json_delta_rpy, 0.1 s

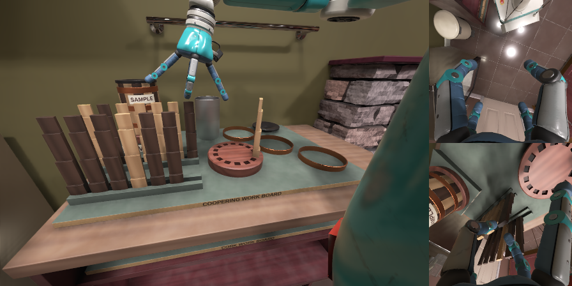R 447 -292 211, 15 22 -96, -81 58 1, 21, tips 0 -17 123, 96 0 109, 0 17 123, -90 0 114. L 314 359 282, 1 -1 -100, -89 -46 0, 102, tips 0 58 123, 58 0 123, 0 -58 123, -58 0 123. Base. Head -46 26. Camera 140 -66 255, 62 -65 -43, -72 -69 0

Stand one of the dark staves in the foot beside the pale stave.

{"right": {"position": {"x": -0.7, "y": 0.7, "z": -3.0}}}
